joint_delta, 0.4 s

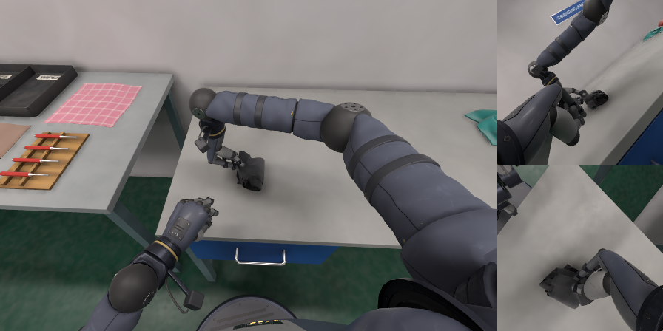R joints 76 10 -87 70 75 -95 -15, 527 -66 857, -18 -70 -69, 17 67 -72, 2, tips 15 33 125, 20 49 125, 4 51 126, -13 48 122, -28 49 109. L joints -17 26 -31 137 8 -32 5, 374 19 877, 49 -41 -77, -59 49 -64, 0, tips 21 -44 80, 18 -48 125, 6 -43 75, -10 -40 66, -22 -38 60. Torso joints 671. Base. Head -12 52. Camera 124 -15 1375, 60 -13 -79, -21 -98 0

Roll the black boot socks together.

R485437472411481490484498t502520493i499490496m500495498r500500500l500500500 Lt500499500i500500500m500500500r500500500l499500501 B500500500 E500500
